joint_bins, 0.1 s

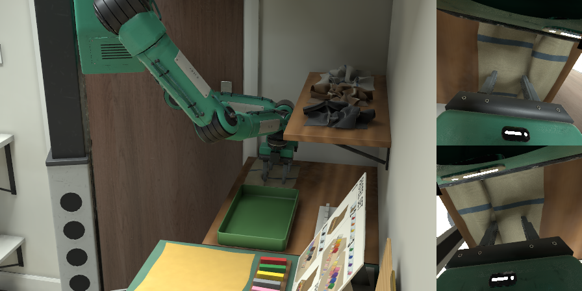R joints 35 -2 -61 56 33 -78 -20, 541 48 815, -5 2 -100, 93 -36 -5, 53. L joints 22 1 -20 64 8 -87 -94, 585 146 815, -4 1 -100, -93 36 4, 54. Torso joints 882. Base. Camera 113 -1744 1629, 12 93 -35, 99 -13 -1

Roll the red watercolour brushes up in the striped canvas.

129 128 128 127 126 129 130 158 128 128 127 127 127 131 129 157 128 128 128 128
